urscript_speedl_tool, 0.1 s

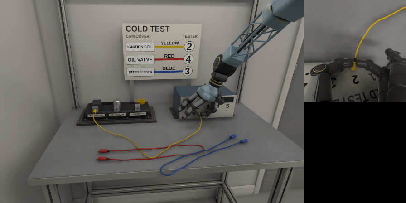R 242 458 910, -31 95 7, -92 -29 -27, 4, tips 0 -17 158, 30 94 176, 0 11 159, -30 98 175. Camera 498, 0 39 92, 100 -1 0

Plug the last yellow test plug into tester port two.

speedl(in_tool([-0.013, -0.004, -0.002, 0.00, 0.00, 0.00]), a=5)
rq_move(255)
set_thumb([0.000, 0.000, 0.000])
set_index([0.000, 0.000, 0.000])
set_middle([0.000, 0.000, 0.000])
set_ring([0.000, -0.018, 0.005])
